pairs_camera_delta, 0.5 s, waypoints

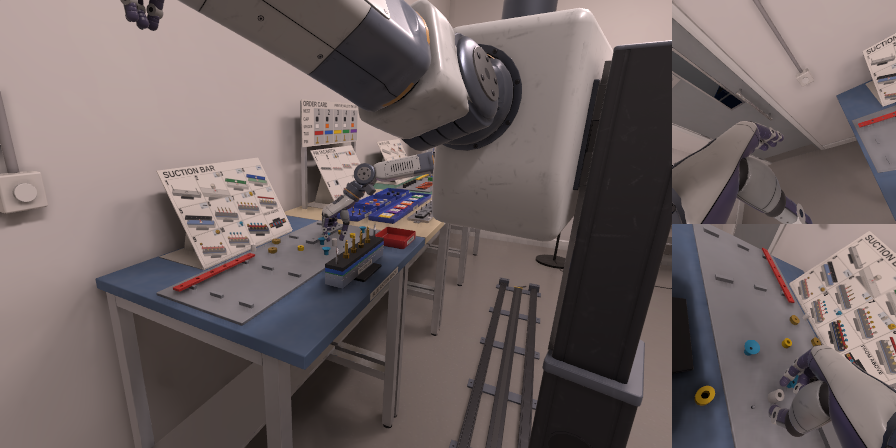R -4 43 1175, -1 96 28, -97 6 -23, 16, tips 15 26 124, 15 68 125, 7 44 74, -10 40 66, -21 39 59. L -183 -259 454, -1 96 28, 98 6 -19, 96, tips 15 12 123, 21 -106 124, 4 -106 125, -13 -107 122, -28 -104 102. Base. Camera 1257, 1 -96 -28

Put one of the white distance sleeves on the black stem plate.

R: position x=+0 y=+6 z=+0 rotation rx=+0.0 ry=+0.0 rz=+0.1 grip=-6 thumb thumb_x=+0 thumb_y=+5 thumb_z=+0 index index_x=+0 index_y=-3 index_z=+0 middle middle_x=+0 middle_y=+0 middle_z=+0 ring ring_x=+0 ring_y=+0 ring_z=-1 little little_x=+0 little_y=+0 little_z=+0 | L: position x=+0 y=+0 z=+0 rotation rx=-0.1 ry=-0.1 rz=+0.1 | base forward=+0 left=+0 turn_left=+0.0
